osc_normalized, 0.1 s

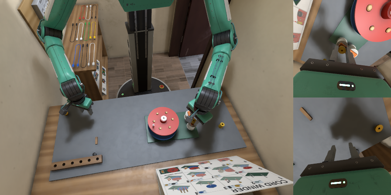R 390 -414 80, 0 1 -100, -53 -85 -1, 44. L 597 118 121, -1 0 -100, -94 -34 0, 25. Base. Camera 878 -198 851, -54 14 -83, 24 97 0

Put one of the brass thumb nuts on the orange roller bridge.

[0.000, 0.000, 0.000, 0.000, 0.000, 0.000, 0.20, 0.000, 0.003, -0.003, 0.001, 0.000, 0.069, 0.63, 0.000, 0.000, 0.000]
